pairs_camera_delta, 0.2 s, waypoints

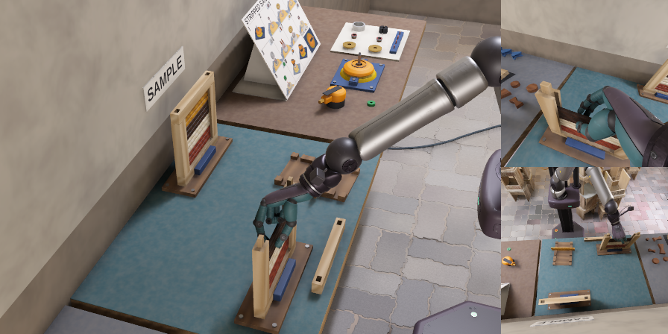R 46 156 1445, -17 97 16, -94 -21 27, 13, tips 16 32 124, 24 61 125, 6 61 126, -10 40 60, -21 38 55. Base. Camera 1999, -2 -80 -60

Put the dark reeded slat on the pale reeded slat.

position x=+0 y=+0 z=+1 rotation rx=-0.6 ry=-0.2 rz=-0.2 grip=+3 thumb thumb_x=+0 thumb_y=-2 thumb_z=+0 index index_x=+0 index_y=+2 index_z=+0 middle middle_x=+0 middle_y=+3 middle_z=+0 ring ring_x=+0 ring_y=+0 ring_z=+2 little little_x=+0 little_y=+0 little_z=+2 | base forward=+0 left=+1 turn_left=+0.0
